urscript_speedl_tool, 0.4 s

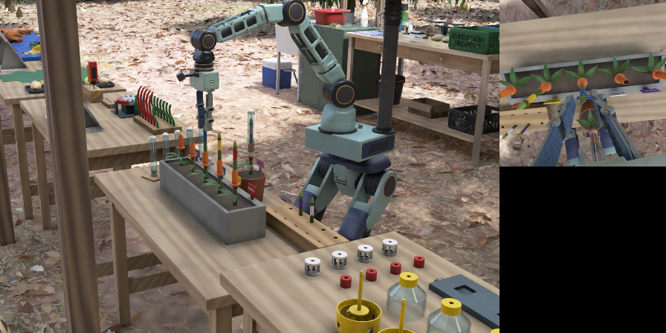R -149 531 2095, 0 100 0, -59 0 80, 32. Camera 1550, 0 31 95, 100 -1 0

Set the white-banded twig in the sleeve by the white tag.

speedl(in_tool([-0.038, -0.095, -0.115, 0.00, 0.01, -0.65]), a=5)
rq_move(195)
